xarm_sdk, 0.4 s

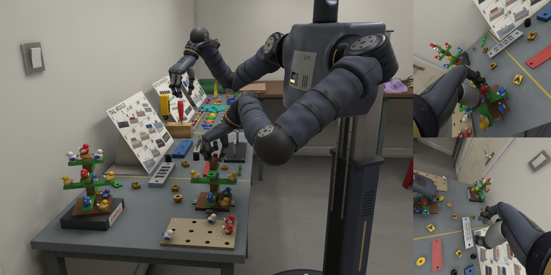R 420 -301 1131, 0 0 -100, 88 47 0, 38, tips 15 20 124, 24 73 125, 6 73 126, -10 41 66, -21 39 60. L 375 -94 942, 0 0 -100, -90 44 0, 14, tips 15 -31 124, 24 -60 125, 6 -61 125, -10 -43 56, -22 -42 51. Base. Camera 717 947 1374, -28 -91 -31, -95 30 -3
right.set_servo_cartesian([419.7, -300.8, 1131.3, -179.8, -0.1, 117.9])
right.set_gripper_position(333)
right.move_thumb(14.8, 20.3, 124.3)
right.move_index(24.0, 72.7, 125.4)
right.move_middle(6.4, 73.2, 125.6)
right.move_ring(-9.8, 40.5, 66.0)
right.move_little(-21.4, 38.6, 59.6)
left.set_servo_cartesian([374.8, -93.6, 941.8, -179.8, 0.2, -115.9])
left.set_gripper_position(127)
left.move_thumb(14.7, -31.4, 124.2)
left.move_index(24.0, -60.3, 125.2)
left.move_middle(5.9, -61.1, 125.1)
left.move_ring(-10.5, -42.9, 55.9)
left.move_little(-21.8, -41.6, 51.2)
base.move(0.0, 0.0, 0.0)

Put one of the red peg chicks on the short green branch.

right.set_servo_cartesian([419.7, -300.8, 1131.2, -179.8, -0.1, 117.9])
right.set_gripper_position(337)
right.move_thumb(14.9, 19.5, 124.3)
right.move_index(24.1, 73.4, 125.4)
right.move_middle(6.5, 73.6, 125.5)
right.move_ring(-9.8, 40.6, 66.2)
right.move_little(-21.1, 38.6, 59.6)
left.set_servo_cartesian([373.9, -94.2, 939.6, -179.9, 0.1, -115.9])
left.set_gripper_position(171)
left.move_thumb(14.7, -28.3, 124.4)
left.move_index(24.1, -63.9, 125.6)
left.move_middle(5.9, -64.2, 125.5)
left.move_ring(-10.6, -42.6, 56.0)
left.move_little(-21.1, -40.7, 51.8)
base.move(-0.1, 0.0, 0.0)
